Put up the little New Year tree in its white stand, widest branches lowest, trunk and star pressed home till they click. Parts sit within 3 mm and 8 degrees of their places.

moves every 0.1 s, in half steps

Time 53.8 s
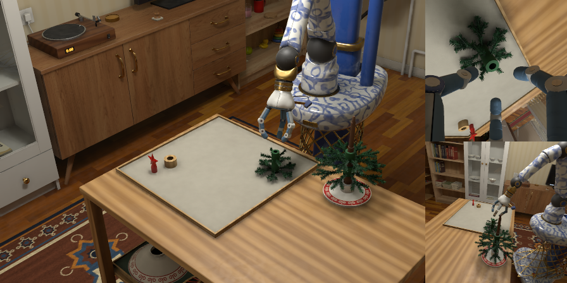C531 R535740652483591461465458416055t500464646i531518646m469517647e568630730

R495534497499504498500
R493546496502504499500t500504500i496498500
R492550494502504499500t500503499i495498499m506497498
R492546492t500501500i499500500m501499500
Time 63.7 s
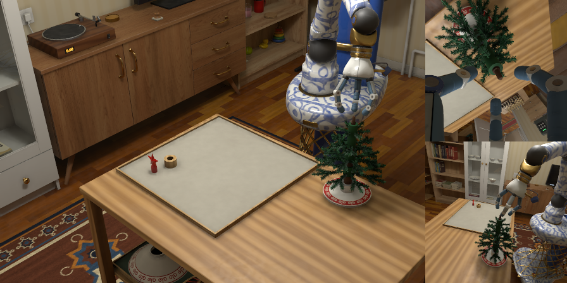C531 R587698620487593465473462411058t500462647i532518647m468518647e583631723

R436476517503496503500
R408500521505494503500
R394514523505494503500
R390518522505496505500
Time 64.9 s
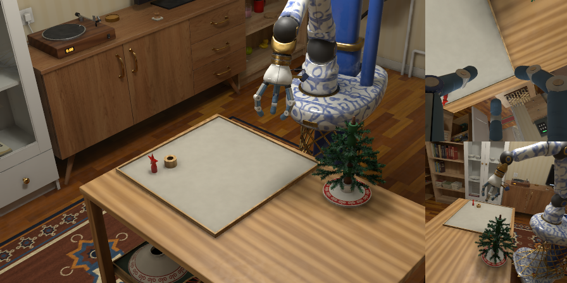C531 R527709635482594472487469406059t500462647i533519647m468518647e567632724

R396544522504496505500
R398542522504496507500
R396542522506496507500
R396542522505496505500
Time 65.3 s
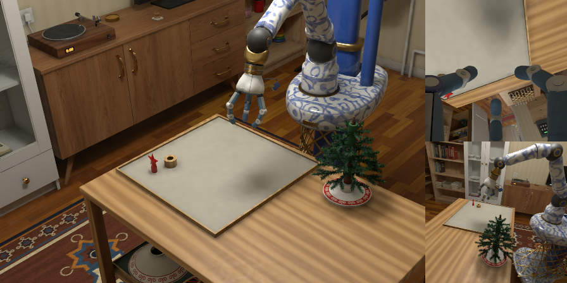C531 R506718641479594474491472404059t500462647i533519647m468518647e558636720

R398544522504494505500
R398544522504494505500
R396542522504496505500
R396542520504496507500
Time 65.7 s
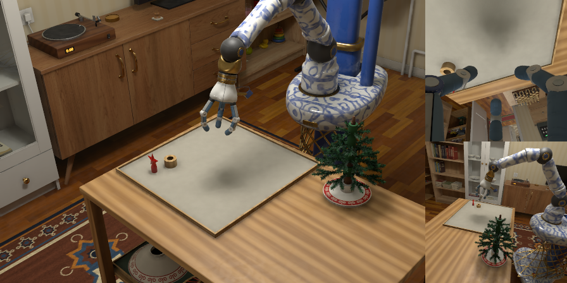C531 R485727646477594476496474403059t500462647i533519647m468518647e547643717

R396542522504496507500
R396544522504494507500
R396544520504494505500
R396542520504496505500
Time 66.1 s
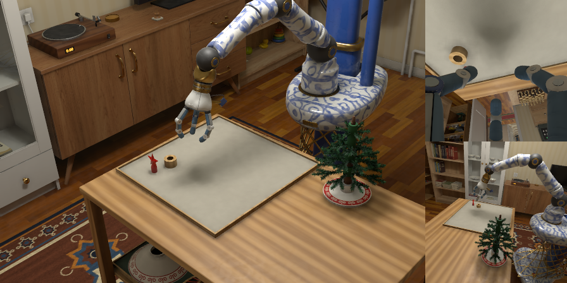C531 R464735651474594478501477403059t500462647i533519647m468518647e534653715

R394544521504496507500
R400542519504496507500
R409538517504496505500
R420532511504496505500
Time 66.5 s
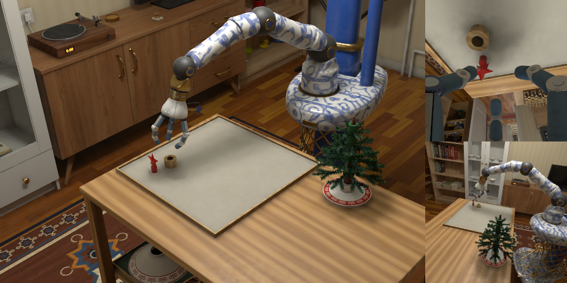C531 R443743656472594480505481402059t500462647i533519647m468518647e521668714

R438524507
R453518503501498504500
R470510498
hold
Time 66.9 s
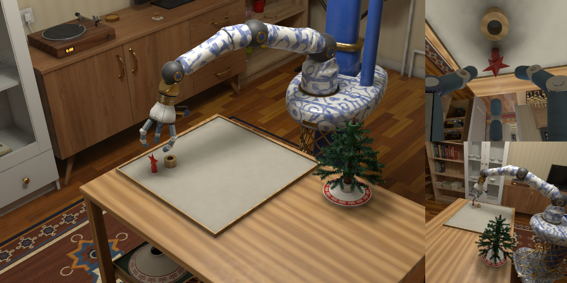C531 R434747658470593481507482402059t500462647i533519647m468518647e516677713

hold
hold
hold
hold
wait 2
